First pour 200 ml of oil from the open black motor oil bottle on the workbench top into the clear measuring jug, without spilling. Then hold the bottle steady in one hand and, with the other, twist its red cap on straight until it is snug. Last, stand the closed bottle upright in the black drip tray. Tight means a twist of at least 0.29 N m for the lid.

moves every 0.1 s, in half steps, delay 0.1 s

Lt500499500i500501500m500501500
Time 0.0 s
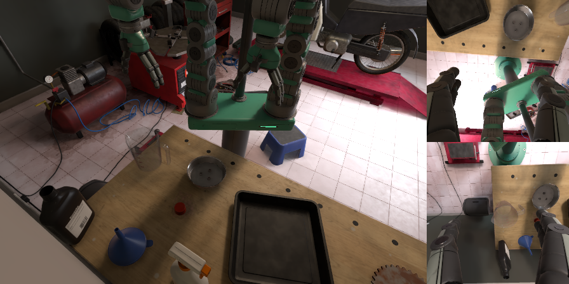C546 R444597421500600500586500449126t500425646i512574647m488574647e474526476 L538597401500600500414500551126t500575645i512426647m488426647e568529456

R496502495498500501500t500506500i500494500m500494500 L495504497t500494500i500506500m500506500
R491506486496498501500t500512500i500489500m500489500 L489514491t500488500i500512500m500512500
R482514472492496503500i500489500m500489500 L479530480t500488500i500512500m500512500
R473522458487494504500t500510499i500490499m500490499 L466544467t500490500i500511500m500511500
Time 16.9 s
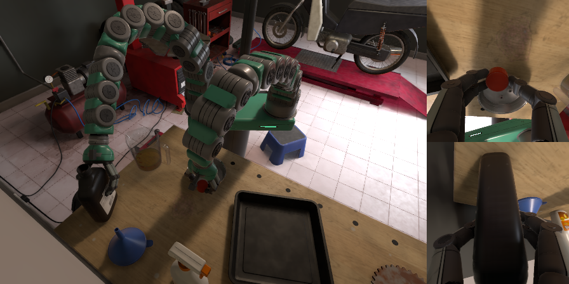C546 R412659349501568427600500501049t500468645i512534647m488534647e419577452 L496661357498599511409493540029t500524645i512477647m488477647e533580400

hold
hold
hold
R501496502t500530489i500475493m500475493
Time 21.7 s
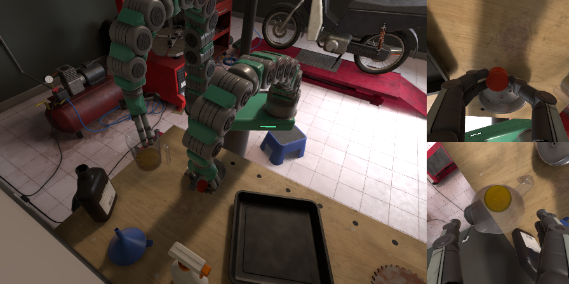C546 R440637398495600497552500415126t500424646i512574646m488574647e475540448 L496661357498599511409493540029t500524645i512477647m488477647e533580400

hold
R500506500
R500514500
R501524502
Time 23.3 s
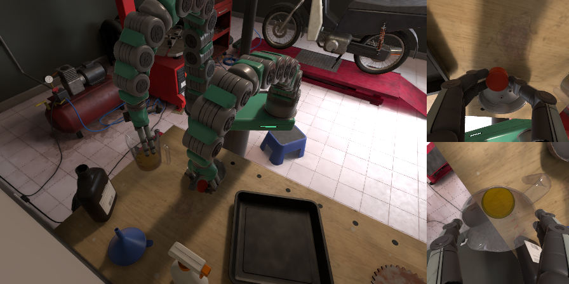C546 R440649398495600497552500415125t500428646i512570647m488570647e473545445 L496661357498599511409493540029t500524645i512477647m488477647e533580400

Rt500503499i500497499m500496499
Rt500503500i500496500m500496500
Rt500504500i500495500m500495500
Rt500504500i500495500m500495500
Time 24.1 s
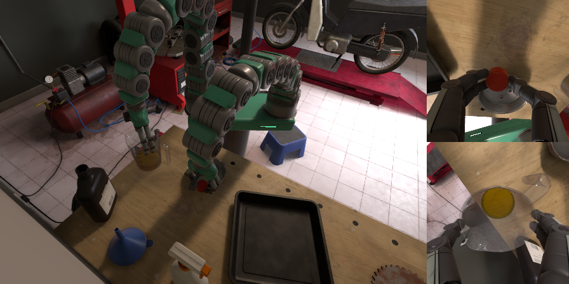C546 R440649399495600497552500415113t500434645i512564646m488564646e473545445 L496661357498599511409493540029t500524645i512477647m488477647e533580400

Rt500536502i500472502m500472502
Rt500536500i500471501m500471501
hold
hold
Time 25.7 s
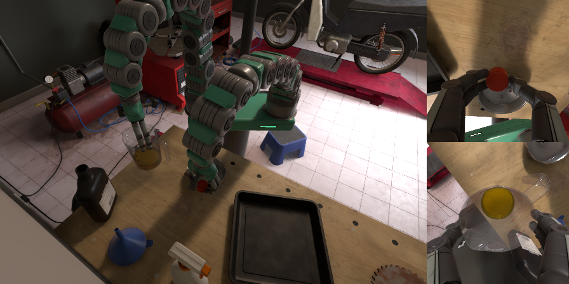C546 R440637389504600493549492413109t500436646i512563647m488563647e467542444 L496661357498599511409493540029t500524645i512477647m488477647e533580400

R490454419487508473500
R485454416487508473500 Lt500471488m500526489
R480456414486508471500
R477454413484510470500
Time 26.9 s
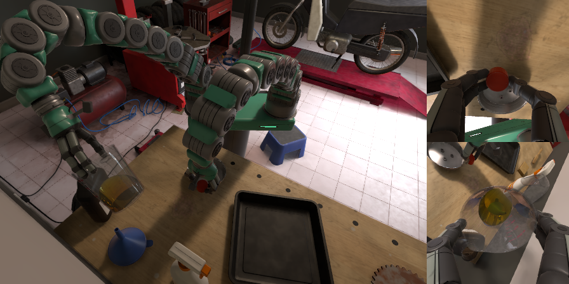C546 R428611340555574462515447417109t500436646i512563647m488563647e422563420 L496661357498599511409493540029t500524645i512478646m488478646e533580401

R477494495487504481500
R478502505488502483500
R482504510491500486500e468516519
R484502509492500488500
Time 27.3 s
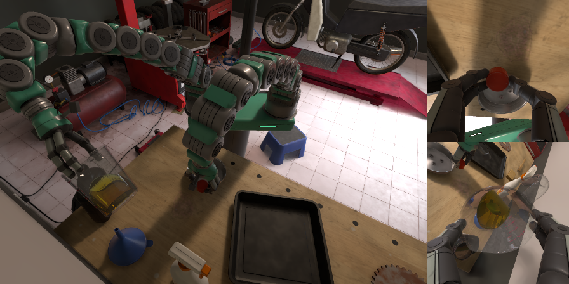C546 R425610340562565456507439421109t500436646i512563647m488563647e417567422 L496661357498599511409493540029t500524645i512478646m488478646e533580400

R490502508495500491500
R493500504496500493500 L500500500
hold
hold
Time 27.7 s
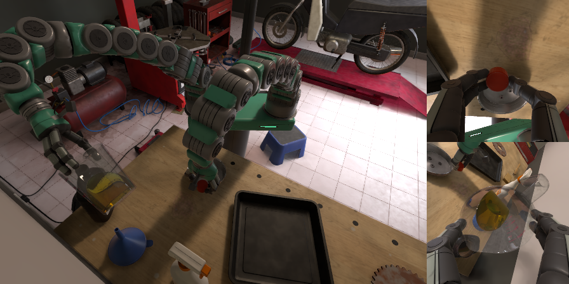C546 R423610341565560454504437423109t500436646i512563647m488563647e413569424 L496661357498599511409493540029t500524645i512478646m488478646e533580400

hold
hold
hold
hold
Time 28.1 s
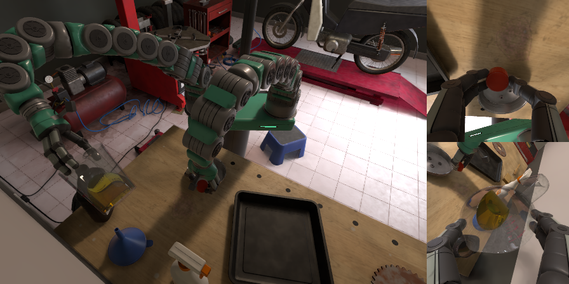C546 R423611341565560454504437423109t500436646i512563647m488563647e413569424 L496661357498599511409493540029t500524645i512478646m488478646e533580400

hold
hold
hold
hold
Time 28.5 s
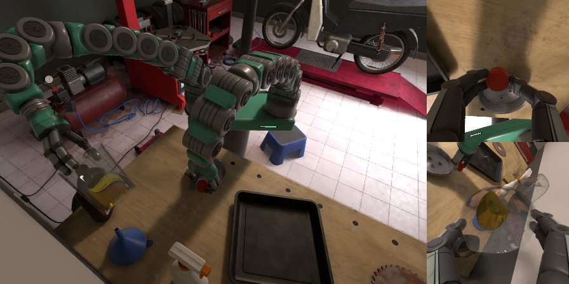C546 R423611341565560454504437423109t500436646i512563647m488563647e413569424 L496661357498599511409493540029t500524645i512478646m488478646e533580400

hold
hold
hold
hold
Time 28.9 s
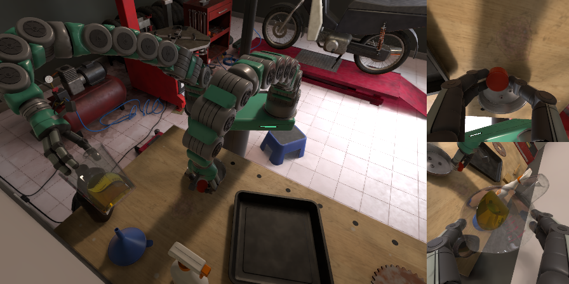C546 R423611341565560454504437423109t500436646i512563647m488563647e413569424 L496661357498599511409493540029t500524645i512478646m488478646e533580400

R499500503499498496500
R497500503498498494500
R496500501495500491500
R496498501494500489500
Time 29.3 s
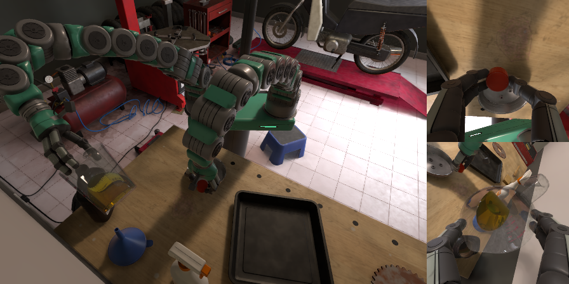C546 R423611341567558454503436423109t500436646i512563647m488563647e412571424 L496661357498599511409493540029t500524645i512478646m488478646e533580400

R497500503494498487500t500536501i500471501
R497500503494498489500
R497500503494498489500
R497498503494498489500e485512505
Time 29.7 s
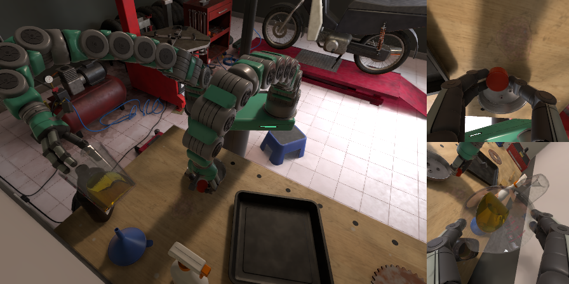C546 R422611342572551453499433426109t500436646i512563647m488563647e409575425 L496661357498599511409493540029t500524645i512478646m488478646e533580400

R497500503494498489500e485506505
Re487502506
R500500500498500494500 L500500500
R498498501
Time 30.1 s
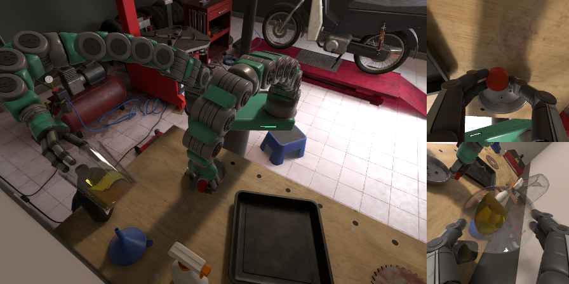C546 R422611342575546452496432427109t500436646i512563647m488563647e406576426 L496661357498599511409493540029t500524645i512478646m488478646e533580400

hold
hold
hold
hold
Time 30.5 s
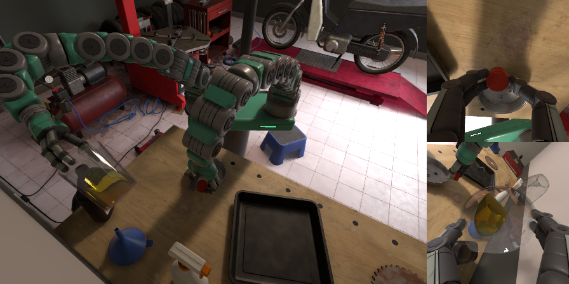C546 R422611342575546452496431427109t500436646i512563647m488563646e406576426 L496661357498599511409493540029t500524645i512478646m488478646e533580400

hold
hold
hold
hold
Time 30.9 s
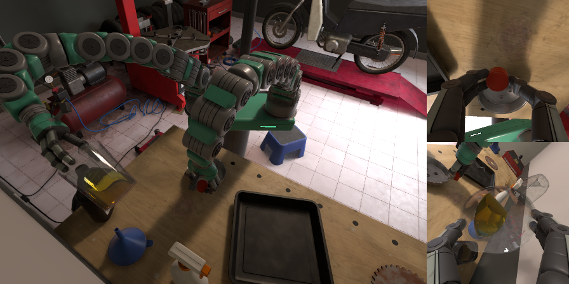C546 R422611342575546452496432427109t500436646i512563647m488563646e406576426 L496661357498599511409493540029t500524645i512478646m488478646e533580400

hold
hold
hold
hold
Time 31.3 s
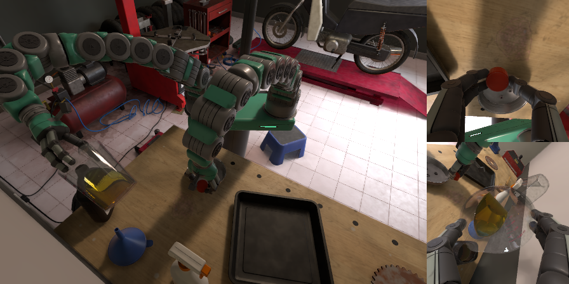C546 R422611342575546452496432427109t500436646i512563647m488563646e406576426 L496661357498599511409493540029t500524645i512478646m488478646e533580400

hold
hold
hold
R498498501497500497500
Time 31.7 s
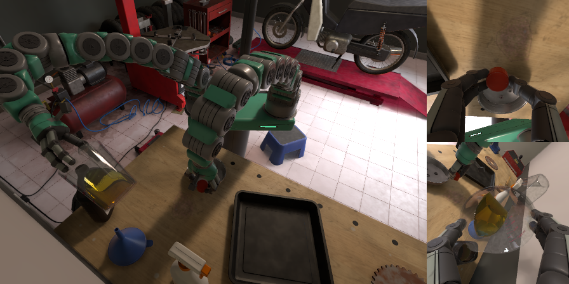C546 R422611342575546452496432427109t500436646i512563647m488563646e406576426 L496661357498599511409493540029t500524645i512478646m488478646e533580400

R497498503496500495500
R499498503496500495500
hold
R500498500
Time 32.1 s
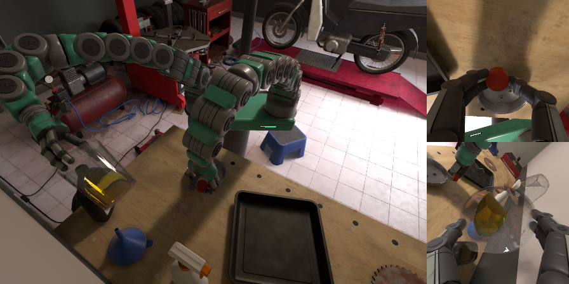C546 R421611342576543451494430429109t500436646i512563647m488563646e405577427 L496661357498599511409493540029t500524645i512478646m488478646e533580400

hold
hold
hold
hold
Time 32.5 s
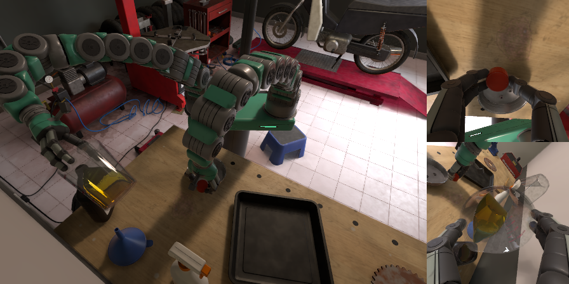C546 R421611342576544451494430429109t500436646i512563647m488563646e405577427 L496661357498599511409493540029t500524645i512478646m488478646e533580400

hold
hold
hold
hold
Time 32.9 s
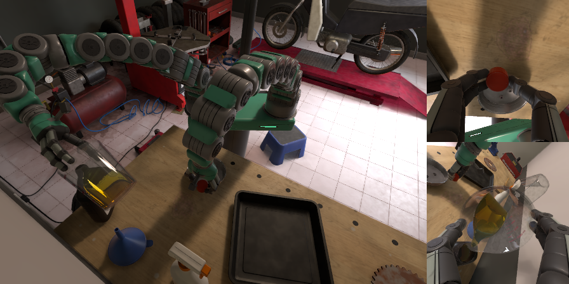C546 R421611342576544451494430429109t500436646i512563647m488563646e405577427 L496661357498599511409493540029t500524645i512478646m488478646e533580400

hold
hold
hold
hold
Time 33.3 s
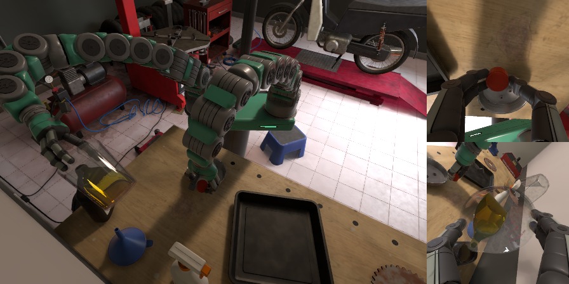C546 R421611342576544451494430429109t500436646i512563647m488563646e405577427 L496661357498599511409493540029t500524645i512478646m488478646e533580400

R498498501499500496500
hold
R498498501496500495500
hold
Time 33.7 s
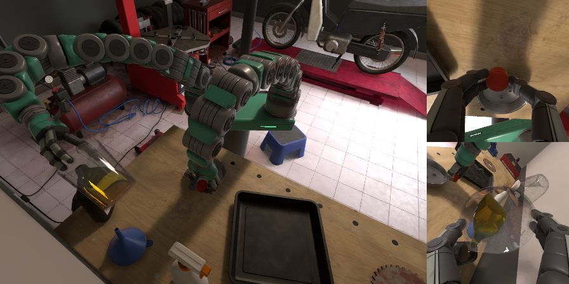C546 R421611342576542451493430429109t500436646i512563647m488563646e405577427 L496661357498599511409493540029t500524645i512478646m488478646e533580400

R498498501i500472501
hold
hold
hold
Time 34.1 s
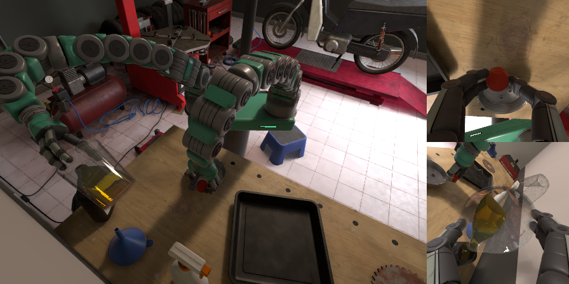C546 R421611342577541451493430429109t500436646i512563647m488563646e405578427 L496661357498599511409493540029t500524645i512478646m488478646e533580400

hold
hold
hold
hold
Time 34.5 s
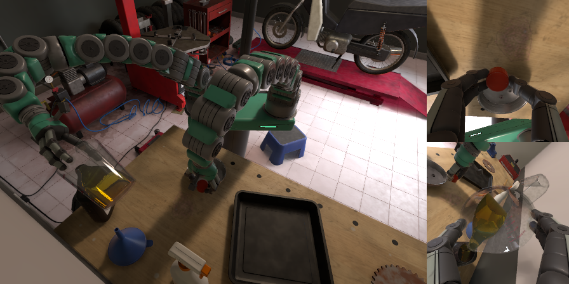C546 R421611342577541451493430429109t500436646i512563647m488563646e405578427 L496661357498599511409493540029t500524645i512478646m488478646e533580400

hold
hold
hold
hold
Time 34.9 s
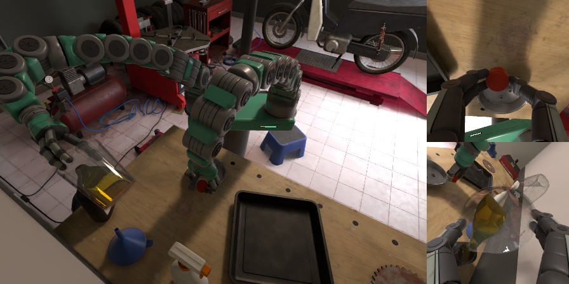C546 R421611342577541451493430429109t500436646i512563647m488563646e405578427 L496661357498599511409493540029t500524645i512478646m488478646e533580400

hold
hold
hold
hold
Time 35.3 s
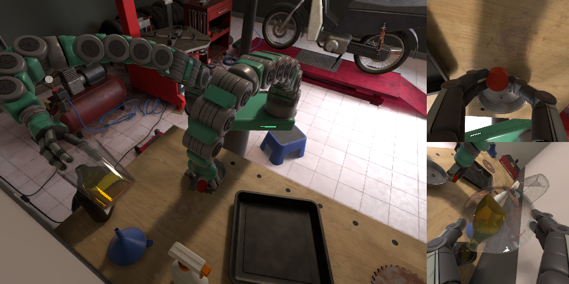C546 R421611342577541451493430429109t500436646i512563647m488563646e405578427 L496661357498599511409493540029t500524645i512478646m488478646e533580400

hold
hold
hold
hold
